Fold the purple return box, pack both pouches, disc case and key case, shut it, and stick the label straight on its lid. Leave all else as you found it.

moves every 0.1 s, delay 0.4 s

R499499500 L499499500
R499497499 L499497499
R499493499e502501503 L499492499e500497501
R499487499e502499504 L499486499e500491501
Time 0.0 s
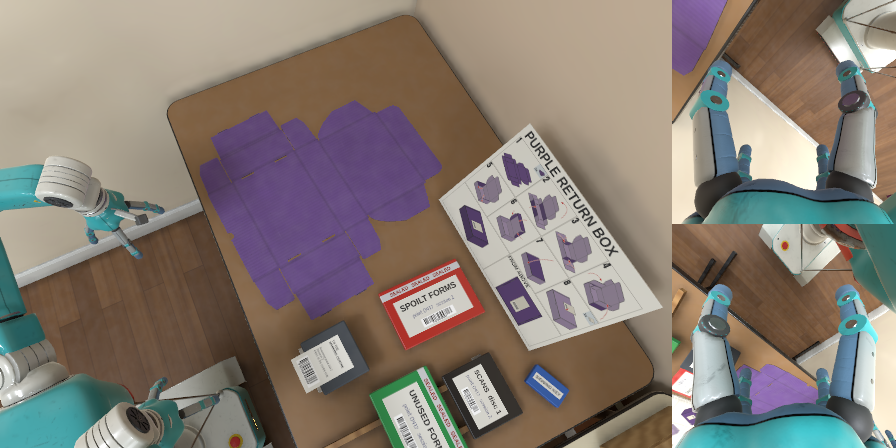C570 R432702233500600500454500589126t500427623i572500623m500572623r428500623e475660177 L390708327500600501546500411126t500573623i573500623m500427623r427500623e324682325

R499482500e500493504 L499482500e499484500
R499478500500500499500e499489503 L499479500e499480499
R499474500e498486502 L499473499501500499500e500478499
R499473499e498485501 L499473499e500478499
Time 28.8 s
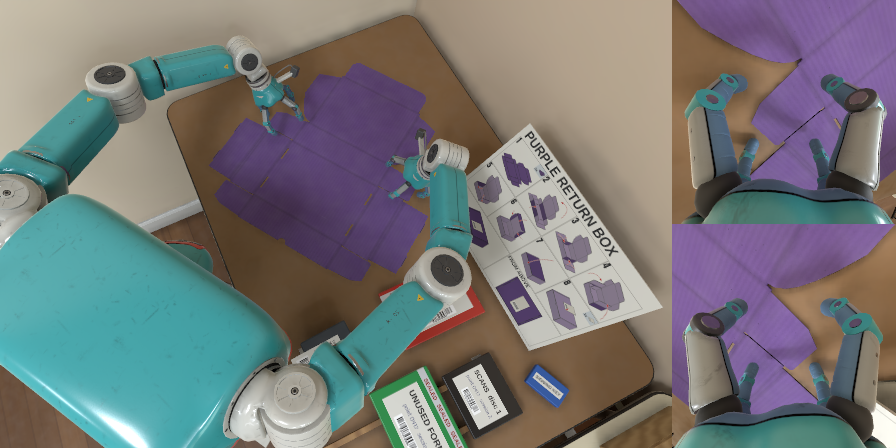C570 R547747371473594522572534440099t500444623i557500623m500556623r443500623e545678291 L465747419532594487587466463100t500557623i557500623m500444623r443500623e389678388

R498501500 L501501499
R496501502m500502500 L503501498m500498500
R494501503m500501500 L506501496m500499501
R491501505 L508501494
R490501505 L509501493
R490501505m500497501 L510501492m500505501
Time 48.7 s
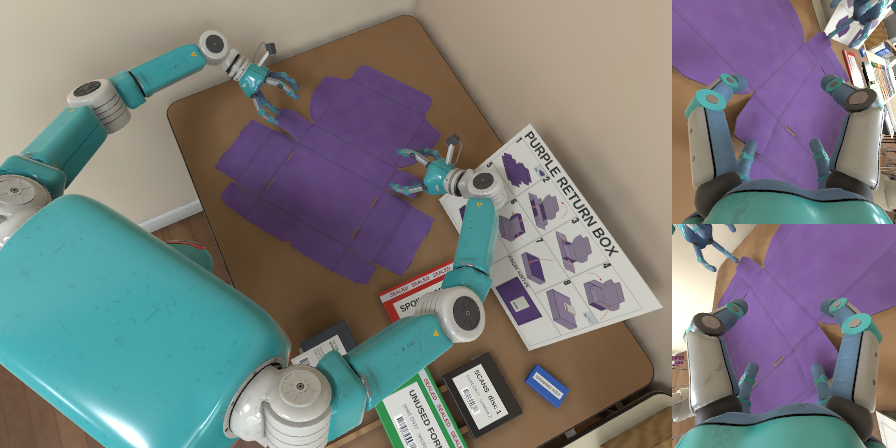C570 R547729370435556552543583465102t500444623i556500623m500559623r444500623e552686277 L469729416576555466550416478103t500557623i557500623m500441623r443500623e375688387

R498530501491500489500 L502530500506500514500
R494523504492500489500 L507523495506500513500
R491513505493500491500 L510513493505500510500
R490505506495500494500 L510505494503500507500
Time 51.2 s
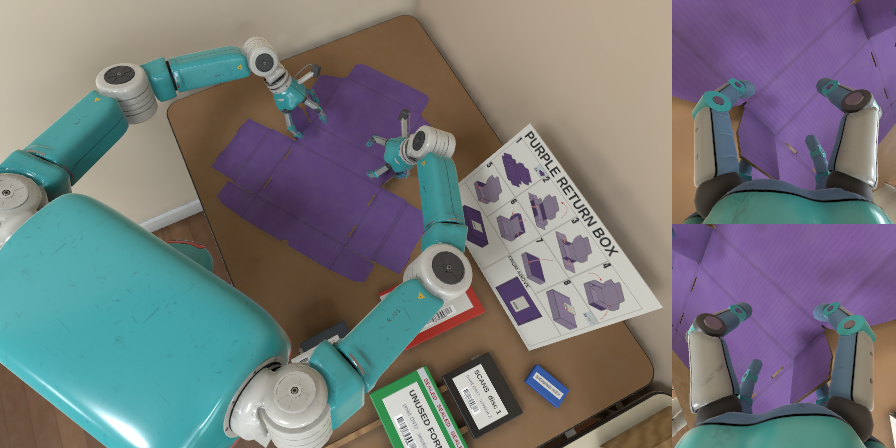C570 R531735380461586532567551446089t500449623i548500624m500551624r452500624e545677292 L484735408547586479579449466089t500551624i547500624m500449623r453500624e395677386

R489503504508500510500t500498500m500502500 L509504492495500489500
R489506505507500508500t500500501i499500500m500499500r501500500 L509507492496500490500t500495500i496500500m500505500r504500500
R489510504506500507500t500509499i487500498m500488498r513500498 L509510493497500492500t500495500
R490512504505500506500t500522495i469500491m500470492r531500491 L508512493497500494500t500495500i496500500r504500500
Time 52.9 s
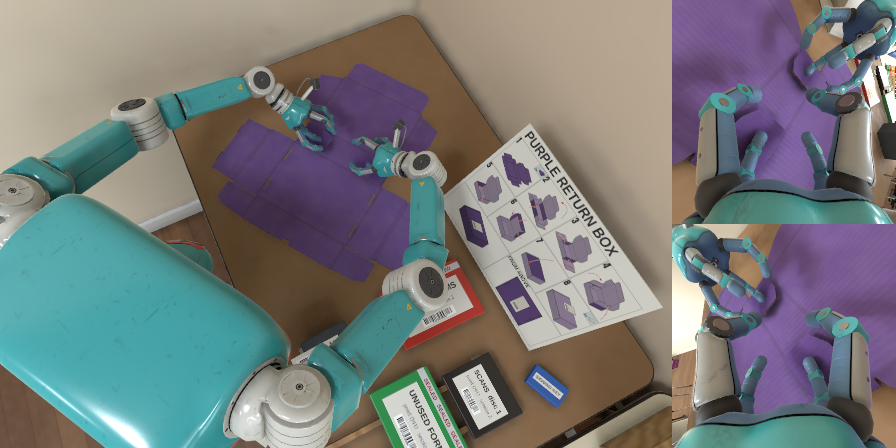C570 R519741386436557552544582464070t500460623i539500623m500543624r460500623e538692290 L494741400575557466552418477065t500540623i540500623m500461623r460500623e396693379

R512464493494500493500m500516495 L489463507503500508500m500484497
R522465485493500492500m500501500 L477464513504500509500m500497500
R529472477493500491500m500487503 L467472515505500510500m500508502
R523483466493499491500m500484504 L459483504505501511500m500511502
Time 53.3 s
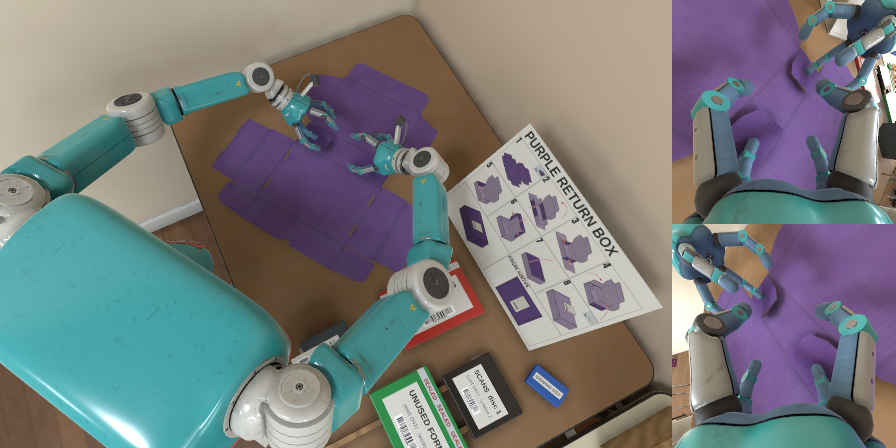C570 R520736386438560551547580462106t500446623i553500624m500565622r447500624e540691289 L494737401573560468555420476099t500553623i552500624m500441623r448500624e394691381

R510493457493498491500m500487503 L457494489504502510500m500509501
R497504452494497492500 L459504476504503509500
R488509452495497493500 L463510467504503508500
R484512453495497493500 L466512464504503508500
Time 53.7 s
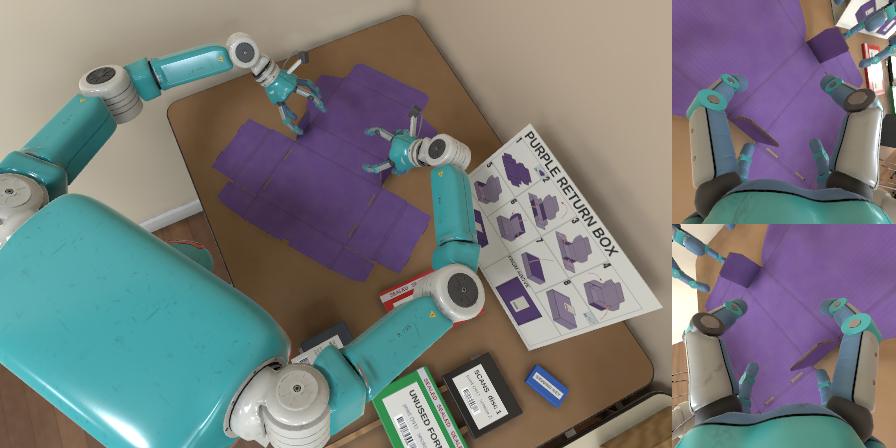C570 R531724378447572544556569455110t500443623i556500623m500566621r444500623e550679285 L482724407564572472566431471107t500556623i556500623m500436622r444500623e386680388

R484512453495497493500 L466512464503503508500
R484512454495497494500 L466511465503503507500
R484512453495497494500 L465512465504503507500
R484512453495497494500 L466512465504504508500
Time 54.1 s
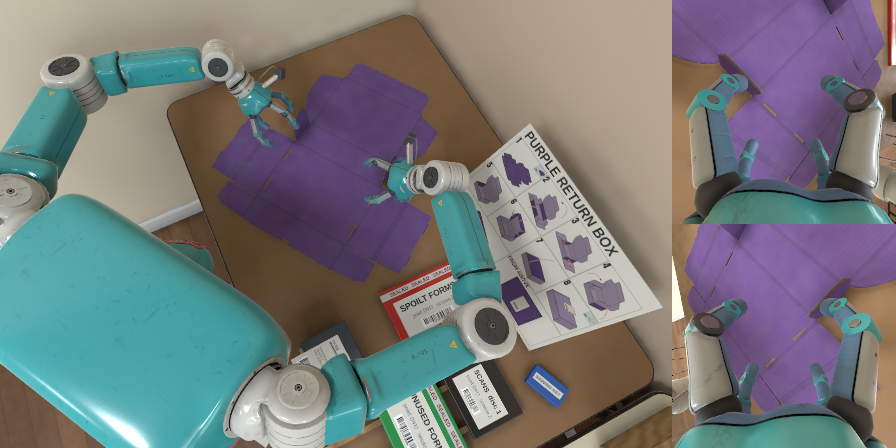C570 R529726358455582535566558451101t500443623i556500623m500557623r444500623e560675269 L465727396552582475573442464100t500556623i556500623m500443623r444500623e369676391

R484512453495497493500 L466512464503504508500
R484512454495497493500 L466512465503503507500
R486511458496497494500 L468511468503502507500
R489508468497497496500 L476508475503502505500
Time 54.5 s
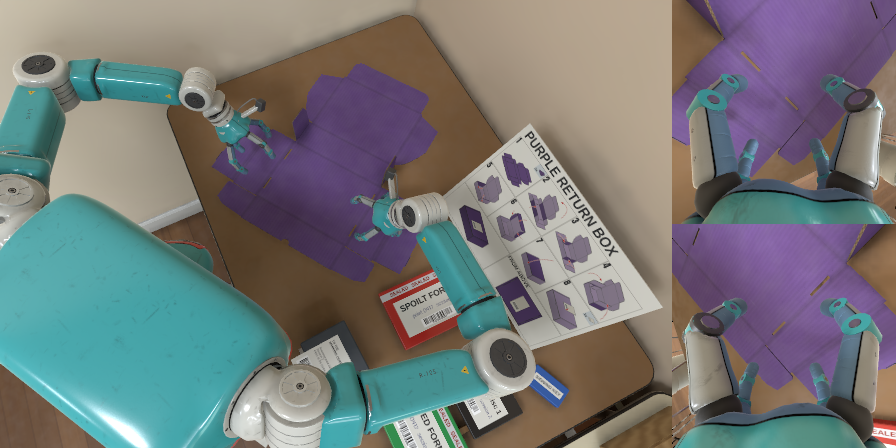C570 R523732340461587528572548450101t500443623i556500623m500557623r444500623e564673256 L451732382543587478577451458100t500556623i556500623m500443623r444500623e357673390

R493505479497498497500 L485505484502502503500
R496502490 L493502493500501502500
hold
hold
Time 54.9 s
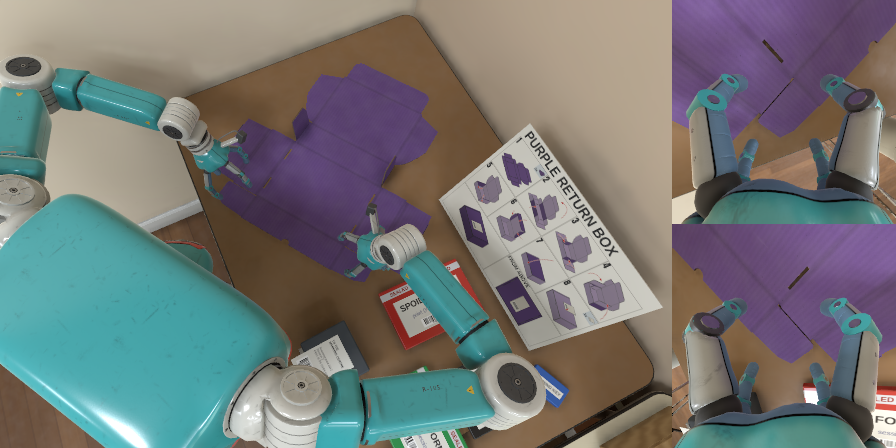C570 R516738318469593520579537451101t500443623i556500623m500557623r444500623e566671247 L435738366532593481580463452100t500556623i556500623m500443623r444500623e349673388

R500499500 L500499499
R499502500499500499500 L500502498501500502500
R499507500498500497500 L501507497503500503500
R498513500497500494500 L503513497504500505500
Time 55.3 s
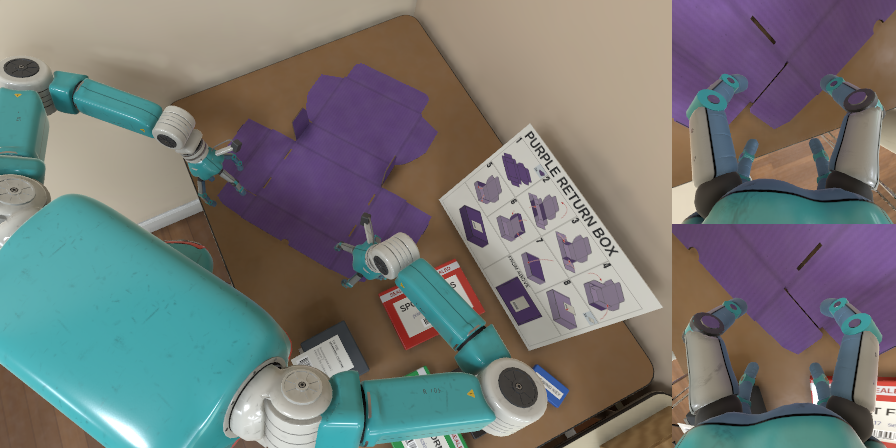C570 R514739314471594518580534451101t500443623i556500623m500557623r444500623e566671245 L432739363529594481580465451100t500556623i556500623m500443623r444500623e347673388

R497517499496500492500 L503517495504499507500
R496514500496500494500 L502515495504499507500
R498509500498500496500 L502509497503500505500
R499504499 L501504498
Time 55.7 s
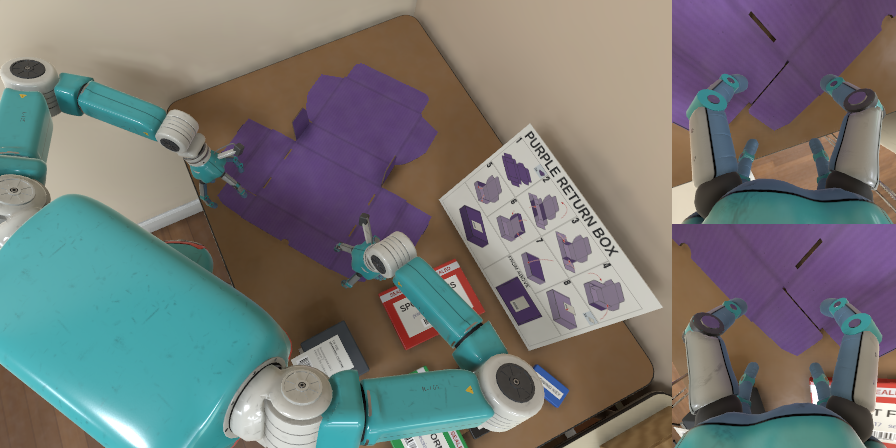C570 R514742314474595516581530451101t500443623i556500623m500557623r444500623e566672246 L433742363526595484581469450100t500556623i556500623m500443623r444500623e349674388

R499501499500500499500 L500500499
hold
R500498500
hold
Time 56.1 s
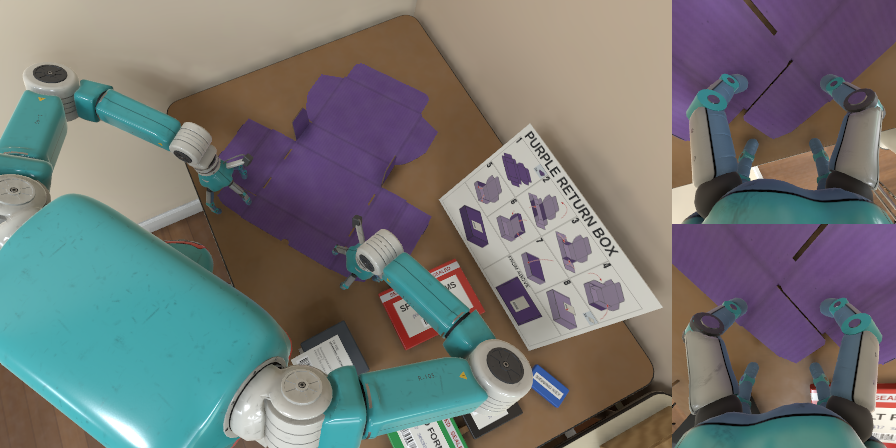C570 R513748314482598511584522450101t500443623i556500623m500557623r444500623e564676252 L434748361518598488583479449100t500556623i556500623m500443623r444500623e356679389

hold
R500499499
R500500499 L500500499
R499501499 L500501499
R499502500 L499502499
R500502500 L499502500
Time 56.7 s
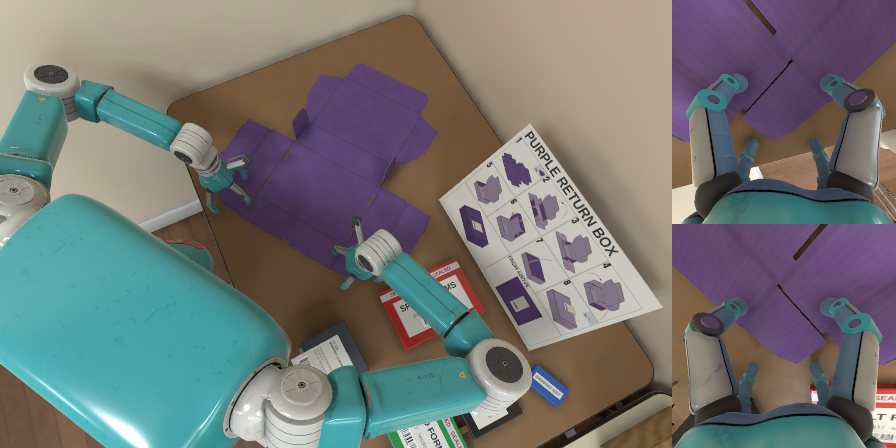C570 R513748314482598511584521450101t500443623i556500623m500557623r444500623e564677252 L434748361518598488583479449100t500556623i556500623m500443623r444500623e357679389

hold
Lm500500501
hold
L500501499
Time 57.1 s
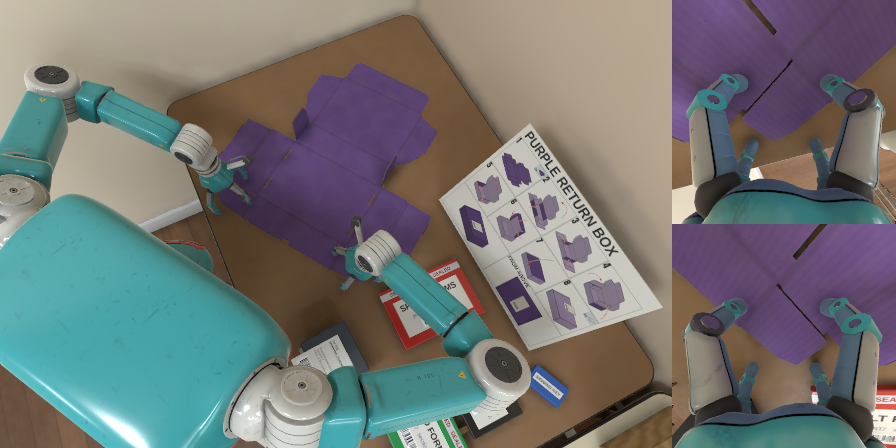C570 R513748314482598511584521449101t500443623i556500623m500557623r444500623e564677252 L434748361518598489583479449100t500556623i556500623m500443623r444500623e357679389

R499501500500499501500 Lm500499501
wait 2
R498501501 L501502499
R497501502 L503501498
R494501504 L506501496
R491500507 L509501494
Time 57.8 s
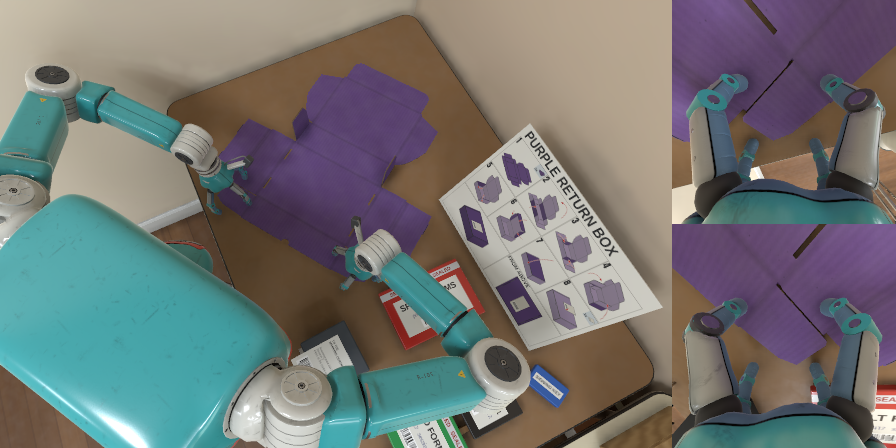C570 R513749314483598510584520450100t500443623i556500623m500557623r444500623e564677252 L434748361517598489584480449100t500557623i556500623m500443623r444500623e357679389

R490500507m500496501 L511501494m500504501
R491500506 L510501494m500506501
R493500505m500495501 L508501495m500507501
R495499503501499502500m500493502 L505500496499500498500m500510502
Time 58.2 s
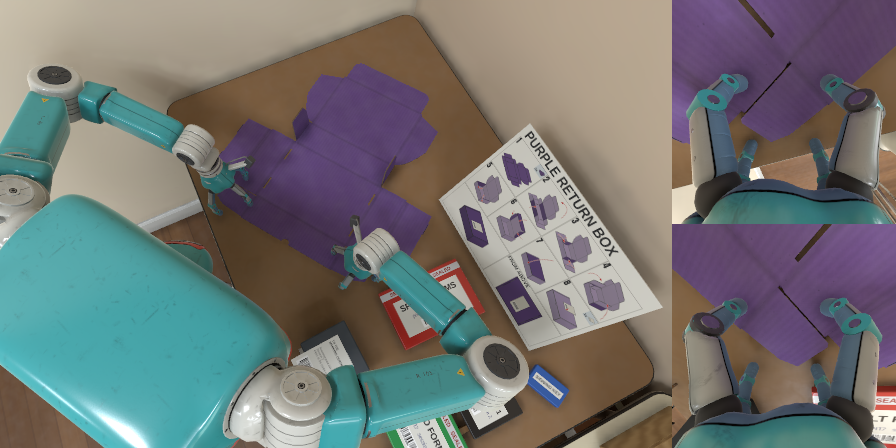C570 R513749314483598510584520449103t500443623i556500623m500559623r444500623e563678254 L434748361517598489584480449103t500557623i556500623m500441623r444500623e359680389

R497497501504499508500m500491502 L502497498495500492500m500512502
R500494498508500514500m500490502 L499494500491501486500m500514502
R502493497510500517500m500488502 L497493501490501483500m500515502
R502493497510499518500m500487502 L497494501489500482500m500516502
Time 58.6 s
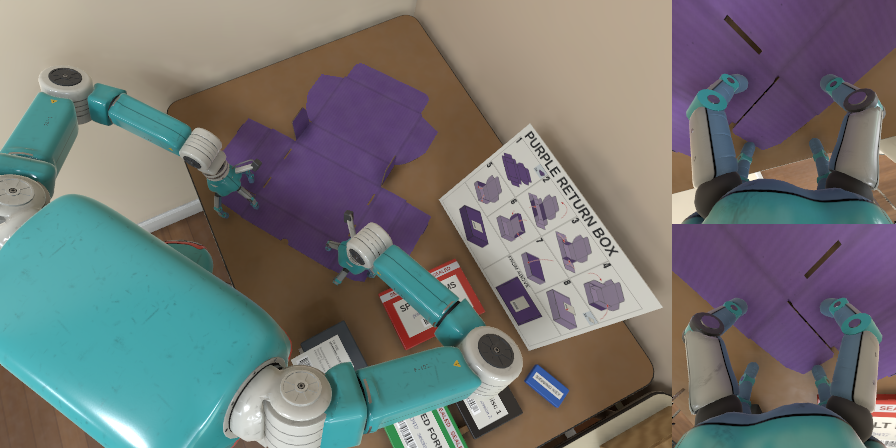C570 R509748317483598510584520450106t500443623i556500623m500562622r444500623e562679257 L439748359517598489584480449108t500556623i556500623m500436622r444500623e363681389

R503494497510500518500m500486502 L496494501489500482500m500517502
R503494497511500518500m500484502 L496494501489500482500m500518503
R503494497511500519500m500483502 L496494500488500481500m500519503
R503494497511500519500m500482502 L496494500488501481500m500520503
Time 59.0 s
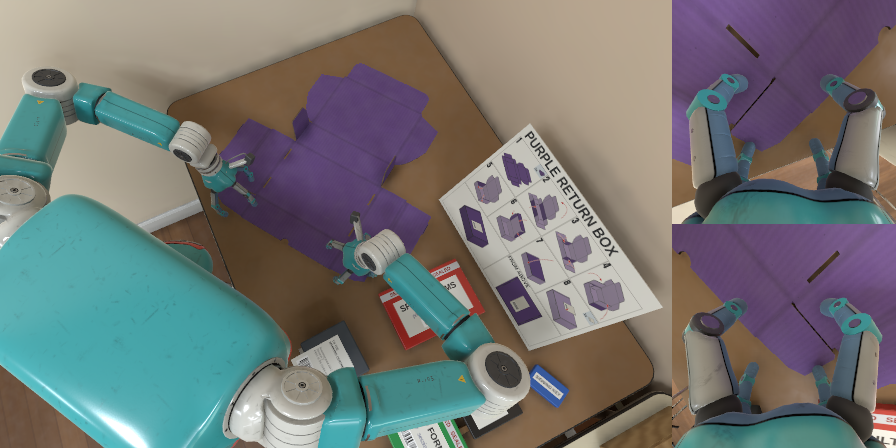C570 R509746317471594517581533452106t500443623i556500623m500563622r444500623e564678249 L438746359528594482580467451106t500556623i556500623m500437622r444500623e353680388

R502494497510500517500m500481502 L497495500490500483500m500522503
R501493498509500515500m500480502 L498494500491500485500m500522502
R500491499508500513500 L499492499492500486500m500523502
R499489500507500512500m500478502 L500490499493500488500m500524502
